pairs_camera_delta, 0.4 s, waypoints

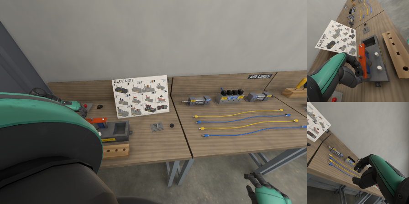R 345 293 400, 31 13 94, 11 -99 10, 19, tips 15 30 124, 24 64 125, 6 64 125, -10 40 66, -22 39 59. L -437 99 662, 0 77 64, -88 30 -36, 20, tips 14 -26 124, 24 -61 125, 6 -63 124, -10 -43 56, -22 -41 51. Base. Head 34 40. Camera 667, 0 -77 -64

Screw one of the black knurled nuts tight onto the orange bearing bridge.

R: position x=+1 y=+1 z=-1 rotation rx=+0.1 ry=+0.0 rz=+0.0 grip=+1 ring ring_x=+0 ring_y=+0 ring_z=+0 little little_x=+0 little_y=+0 little_z=+0 | L: position x=+1 y=+2 z=+1 rotation rx=+0.0 ry=-0.3 rz=+0.0 grip=-14 thumb thumb_x=+1 thumb_y=-4 thumb_z=-1 index index_x=+0 index_y=+1 index_z=+0 middle middle_x=+0 middle_y=+0 middle_z=+0 ring ring_x=+0 ring_y=+1 ring_z=+0 little little_x=+1 little_y=+1 little_z=+1 | base forward=+0 left=+0 turn_left=+0.0 | head pan=-0.1 tilt=+0.0
